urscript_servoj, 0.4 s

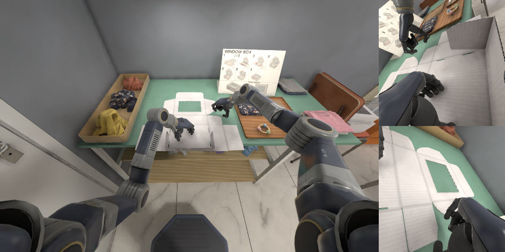R joints 25 77 -87 34 106 -52 -45, 697 -187 29, 0 0 -100, 71 71 0, 28, tips 16 17 108, 16 77 108, 6 44 74, -10 40 66, -22 39 60. L joints -6 33 -9 81 28 -83 -36, 539 24 16, 1 0 -100, -58 82 -1, 65, tips 15 -7 124, 22 -87 125, 4 -87 125, -13 -87 122, -28 -90 109. Torso joints 507. Base. Head 0 49. Camera 110 -1 586, 66 0 -75, 0 -100 0
servoj([0.4285, 1.3493, -1.5243, 0.6005, 1.8545, -0.9135, -0.7903]) # right
rq_move(180) # right
set_thumb([0.016, 0.017, 0.108]) # right
set_index([0.016, 0.077, 0.108]) # right
set_middle([0.006, 0.044, 0.074]) # right
set_ring([-0.010, 0.040, 0.066]) # right
set_little([-0.022, 0.039, 0.060]) # right
servoj([-0.1055, 0.5716, -0.1485, 1.4174, 0.4818, -1.4561, -0.6342]) # left
rq_move(81) # left
set_thumb([0.015, -0.007, 0.124]) # left
set_index([0.022, -0.087, 0.125]) # left
set_middle([0.004, -0.087, 0.125]) # left
set_ring([-0.013, -0.087, 0.122]) # left
set_little([-0.028, -0.090, 0.109]) # left
set_torso([0.507])
set_base([0.000, 0.000, 0.0000])
set_head([0.0008, 0.8489])

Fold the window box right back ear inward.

servoj([0.3905, 1.3018, -1.4941, 0.5116, 1.8573, -0.8979, -0.8676]) # right
rq_move(176) # right
set_thumb([0.016, 0.016, 0.107]) # right
set_index([0.016, 0.078, 0.108]) # right
set_middle([0.006, 0.044, 0.075]) # right
set_ring([-0.010, 0.040, 0.067]) # right
set_little([-0.021, 0.039, 0.060]) # right
servoj([-0.1047, 0.5663, -0.1471, 1.4020, 0.4857, -1.4467, -0.6414]) # left
set_thumb([0.015, -0.006, 0.124]) # left
set_index([0.021, -0.087, 0.125]) # left
set_base([0.000, 0.000, 0.0002])
